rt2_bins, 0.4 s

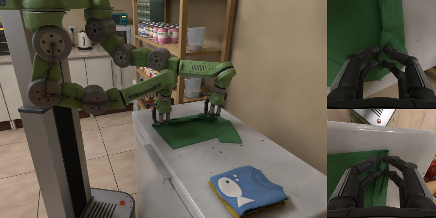R 389 84 31, -17 25 -95, -55 77 30, 0, tips 19 -6 144, 18 9 144, -18 8 144, -18 -7 144. L 633 173 49, -18 22 -96, -26 93 26, 0, tips 19 9 144, 18 -7 143, -18 -9 144, -18 7 144. Base. Camera 560 -907 560, -14 90 -42, 99 16 1

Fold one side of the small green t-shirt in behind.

0 128 127 123 133 131 128 255 128 128 128 128 128 128 128 128 128 128 128 128 130 125 111 131 134 113 255 128 128 128 128 128 128 128 128 128 128 128 128 128 128 128
